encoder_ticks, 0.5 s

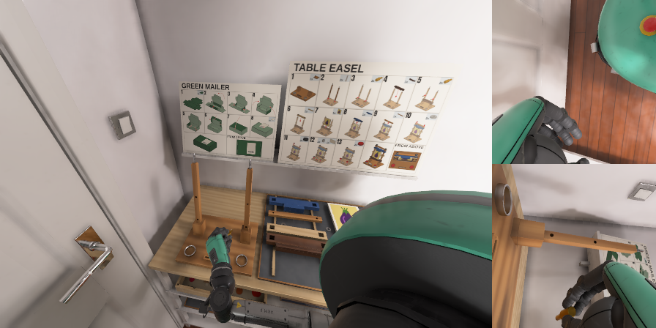R joints -7 23 -41 104 -77 -70 40, 421 -220 903, 46 -80 -39, 86 29 41, 5, tips 15 36 124, 23 56 125, 6 56 125, -10 43 56, -22 41 51. L joints -12 9 5 33 -2 -25 -4, 4 360 482, -68 16 -72, -73 -9 67, 25, tips 15 -27 124, 21 -67 126, 4 -66 125, -12 -68 122, -27 -70 109. Torso joints 370. Base. Head -36 31. Camera 83 -53 1451, 68 -50 -53, -59 -81 1
1970,2313,1586,3237,1175,1247,2508,5,15,36,124,23,56,125,6,56,125,-10,43,56,-22,41,51,1909,2155,2109,2423,2030,1760,2002,25,15,-27,124,21,-67,126,4,-66,125,-12,-68,122,-27,-70,109,370,0,0,2048,1639,2401

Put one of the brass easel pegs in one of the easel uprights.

2148,2228,1500,3022,1157,1397,2380,0,16,50,119,22,48,122,5,50,122,-10,43,56,-22,41,51,1909,2155,2109,2424,2030,1760,2002,25,15,-26,124,21,-67,125,4,-66,125,-12,-68,122,-27,-70,109,370,0,0,2048,1640,2401
